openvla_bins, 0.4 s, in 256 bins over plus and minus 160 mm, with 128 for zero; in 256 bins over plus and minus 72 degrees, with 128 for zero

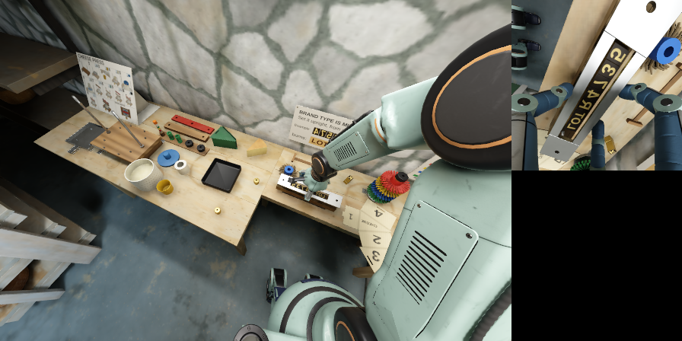R 223 69 704, 7 39 92, 41 -85 32, 60, tips 0 -41 147, 33 19 146, -30 19 146. Base. Camera 717, 0 -54 -84

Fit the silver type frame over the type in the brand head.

129 131 133 126 129 129 81 128 128 128 128 128 128 128 128 128 128 128 128
